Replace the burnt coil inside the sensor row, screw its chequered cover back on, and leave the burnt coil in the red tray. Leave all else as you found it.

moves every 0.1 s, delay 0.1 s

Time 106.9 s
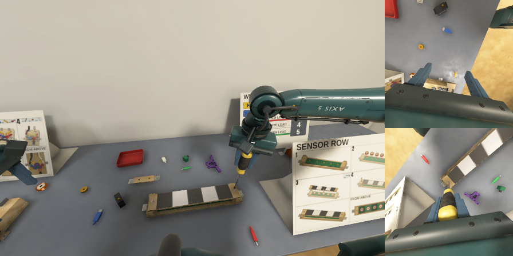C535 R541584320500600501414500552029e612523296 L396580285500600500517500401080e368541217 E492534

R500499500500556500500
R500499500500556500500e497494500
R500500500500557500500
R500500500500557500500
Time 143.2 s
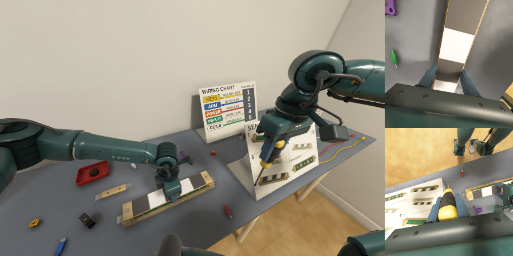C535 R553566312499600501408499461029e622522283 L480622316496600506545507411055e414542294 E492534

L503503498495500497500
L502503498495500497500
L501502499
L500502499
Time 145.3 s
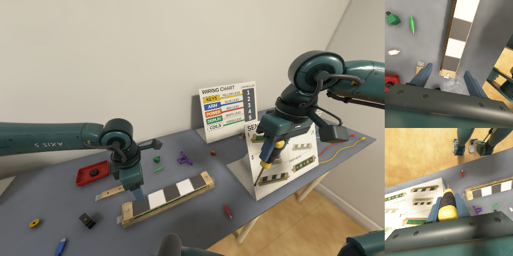C535 R553566312499600501408499461029e622523283 L454599307500600500545500411076e388531274 E492534

L440481481
L440481481
L440480480
L440480480
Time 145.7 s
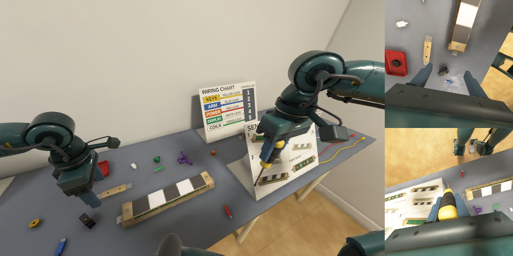C535 R553566312499600501408499461029e622523283 L426590297500600500545500411076e371533242 E492534

L441481481
L445482483
L456486486
L469490490
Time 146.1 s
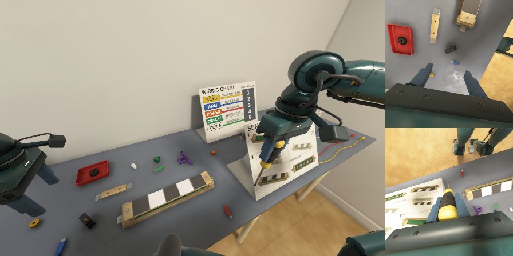C535 R553566312499600501408499461029e622523283 L403582288501600500545500411076e368539222 E492534

L483495495
hold
hold
hold
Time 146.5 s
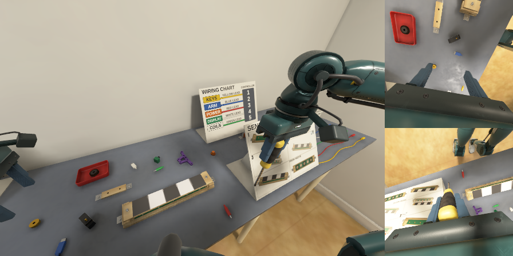C535 R553566312499600501408499461029e622523283 L397580286500600500545500411076e368540219 E492534

B500500501
B502499510
B504497526
B506494544
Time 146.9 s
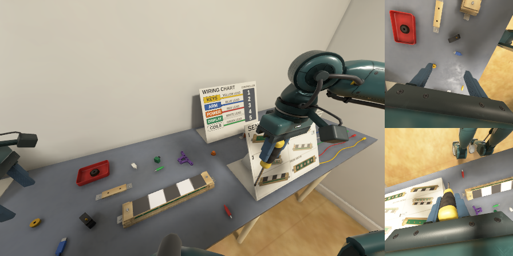C535 R553566312499600501408499461029e621523286 L397580286500600500545500411076e368540218 E492534

B508493557
B510493564
B510493564
B508493556
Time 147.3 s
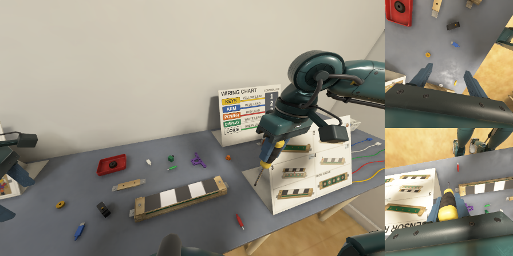C535 R553566312499600501408499461029e621523284 L397580286500600500545500411076e368540219 E492534

B506495542
B503497525
hold
hold
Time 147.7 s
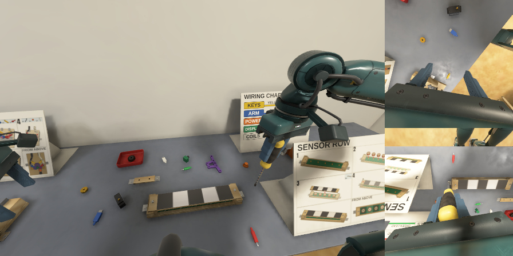C535 R553566312499600501408500461029e622523283 L397580286500600500545500411076e368540219 E492534

hold
hold
hold
R493507505500491500500
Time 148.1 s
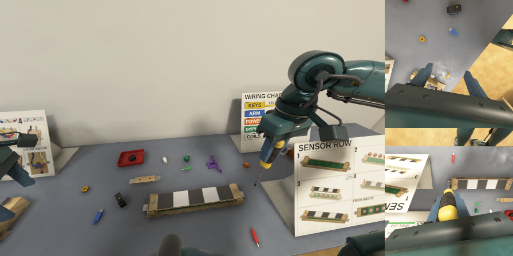C535 R553566312499600501408499461029e622523283 L397580286500600500545500411076e368540219 E492534

R486514510500481500500
R480521515500473500500
R477523516500469500500
R480521514501473500500
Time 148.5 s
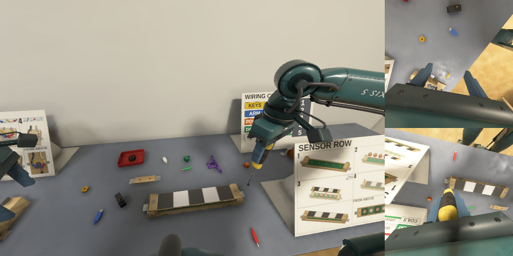C535 R547571316499600500420499440029e618523289 L397580286500600500545500411076e368540219 E492534

R486515510501481500500e488498513
R493507505500490500500e494498506
R497501502
hold
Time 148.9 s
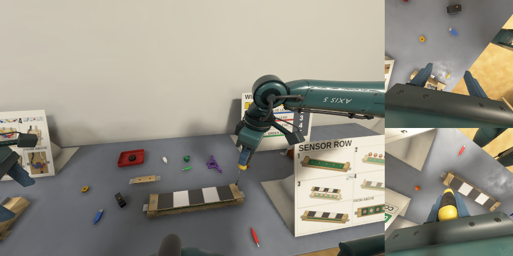C535 R541578320499600500441500419029e612523295 L397580286500600500545500411076e368540219 E492534

hold
R503507497501495501500
R505514496501490501500
R504515497501491500500
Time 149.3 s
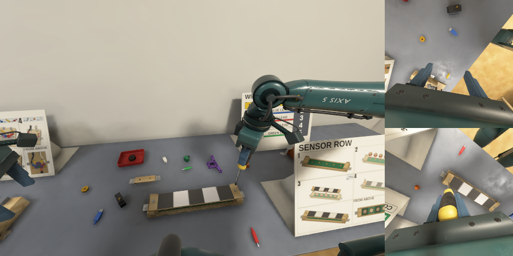C535 R541579320499600501443500418029e613524295 L397580286500600500545500411076e368540219 E492534

R501511498500496500500
R500508499500499500500
R500507500
hold
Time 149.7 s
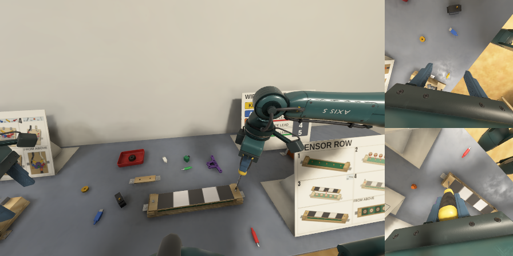C535 R542584319498600501450500413029e614527295 L397580286500600500545500411076e368540219 E492534

R500502500
hold
hold
R501502500500507500500
R501503500500516500500
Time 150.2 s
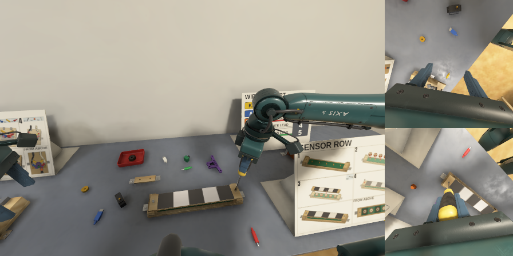C535 R542585319498600501449500414029e614527295 L397580286500600500545500411076e368540219 E492534

R500503500500522500500
R500503501500527500500e499496500
R500503501499539500500
R501503501499551500500
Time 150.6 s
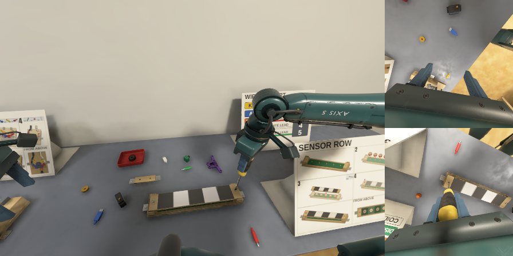C535 R542585320499600502417500444029e614526295 L397580286500600500545500411076e368540219 E492534

R501503500500557500500e499496500
R501503500500558500500
R501503500500557500500
R501503500500557500500e497496501
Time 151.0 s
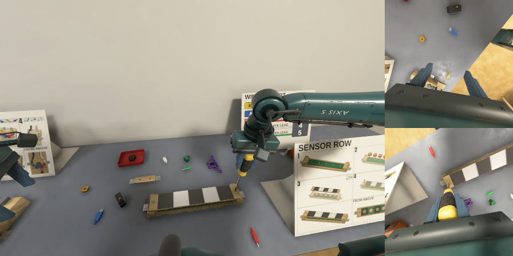C535 R542585319500600502403499523029e613525295 L397580286500600500545500411076e368540219 E492534

R501503500500557500500
R501503500500558500500
R501503501500558500500e497495501
R501503501500558500500
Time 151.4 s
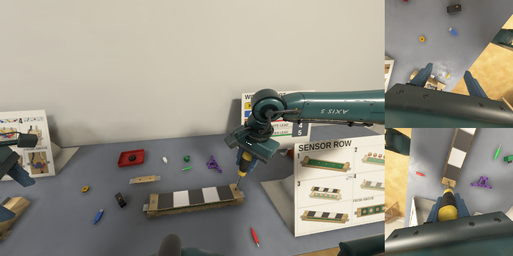C535 R542585319501600501451499587029e613523295 L397580286500600500545500411076e368540219 E492534

R500503500500558500500
R500503500500557499500e497495501
R501503500500557500500
R501503500500558500500e499495499
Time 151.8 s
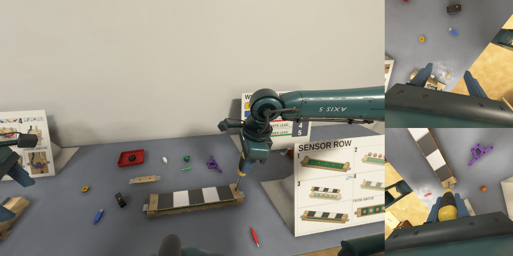C535 R542585319501600500521500598029e612521295 L397580286500600500545500411076e368540219 E492534

R501503500500558500500
R500503500500557500500e498494499
R501503500499558500500
R501503501499558500500
